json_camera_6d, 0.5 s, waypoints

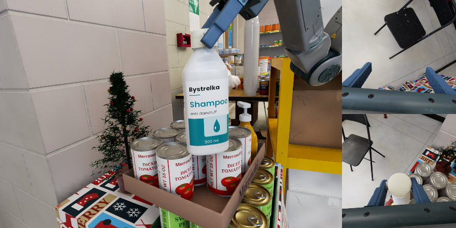R 56 -123 322, -59 80 10, -17 -24 96, 46. L 90 97 -284, -50 85 19, -54 -48 69, 110. Camera 430, -8 -96 -25
{"right": {"position": [0.056, -0.123, 0.322], "rotation": [-0.793, -0.543, -0.275, -0.167, -0.241, 0.956], "gripper": 0.046}, "left": {"position": [0.090, 0.097, -0.284], "rotation": [-0.674, -0.241, -0.698, -0.544, -0.477, 0.690], "gripper": 0.110}}

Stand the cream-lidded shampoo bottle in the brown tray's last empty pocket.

{"right": {"position": [0.062, -0.046, 0.343], "rotation": [-0.790, -0.548, -0.277, -0.167, -0.242, 0.956], "gripper": 0.041}, "left": {"position": [0.090, 0.097, -0.283], "rotation": [-0.674, -0.242, -0.698, -0.544, -0.478, 0.690], "gripper": 0.110}}
